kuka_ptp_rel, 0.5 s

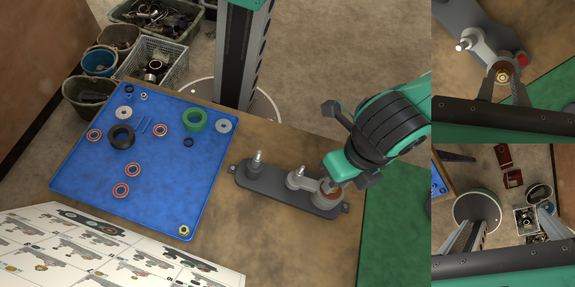R joints 117 76 -84 123 -66 113 -128, 398 -379 1161, 0 0 -100, 0 -100 0, 110. L joints 111 77 -120 114 -89 80 83, 484 438 922, 0 0 -100, -73 68 0, 26. Torso joints 605. Camera 822 317 1472, -48 -20 -85, -44 89 4

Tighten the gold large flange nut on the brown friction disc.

L: PTP_REL {A1 0.17, A2 0.05, A3 -0.18, A4 0.04, A5 0.03, A6 -0.11, A7 45.39}
